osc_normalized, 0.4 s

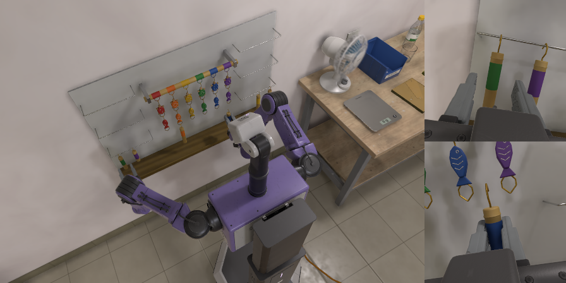R 575 -168 194, 97 -2 26, -2 -100 0, 21. L 600 419 129, 96 -2 26, -2 -100 0, 51. Base. Camera -372 308 1445, 55 -21 -81, -47 -88 -9

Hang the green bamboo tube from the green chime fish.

[0.154, 0.171, -0.002, 0.000, 0.000, 0.000, 0.66, 0.228, -0.001, 0.064, 0.001, 0.004, -0.002, -0.08, 0.000, 0.000, 0.000]
